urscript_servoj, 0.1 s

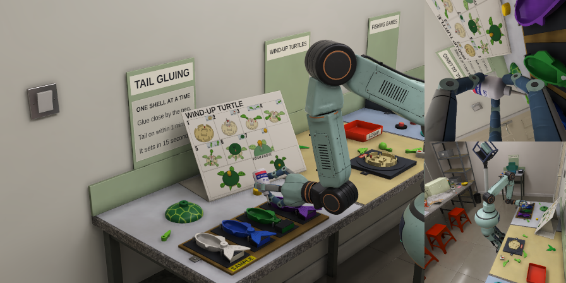R joints -37 49 136 54 -90 -124, 443 116 122, 94 -29 -18, 12 76 -64, 40, tips 0 -30 146, 20 12 146, -26 16 146. Torso joints 285. Base. Camera -163 1538 823, 45 -82 -34, -88 -47 -3
servoj([-0.6518, 0.8586, 2.3786, 0.9478, -1.5682, -2.1611])
rq_move(184)
set_thumb([0.000, -0.030, 0.146])
set_index([0.020, 0.012, 0.146])
set_middle([-0.026, 0.016, 0.146])
set_torso([0.285])
set_base([0.000, 0.000, 0.0000])

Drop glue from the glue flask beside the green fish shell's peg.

servoj([-0.6478, 0.8381, 2.3285, 0.9529, -1.5084, -2.0709])
rq_move(211)
set_thumb([0.000, -0.022, 0.144])
set_index([0.018, 0.011, 0.145])
set_middle([-0.019, 0.007, 0.143])
